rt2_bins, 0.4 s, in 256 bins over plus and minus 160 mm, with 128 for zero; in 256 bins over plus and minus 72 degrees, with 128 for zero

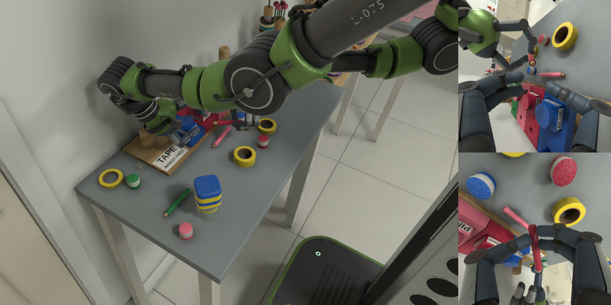R 473 43 68, 16 30 -94, -87 49 1, 6, tips 0 -12 127, 12 10 130, -12 11 129. L 533 114 101, -46 -77 -45, -6 53 -85, 30, tips 0 24 130, 12 -23 131, -12 -23 131. Base. Camera 135 650 689, 35 -59 -72, -84 -53 3

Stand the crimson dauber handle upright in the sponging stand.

0 128 128 128 128 128 128 255 128 128 128 128 128 128 128 128 128 111 107 119 126 130 129 193 128 128 128 128 128 128 128 128 128 128 128 128
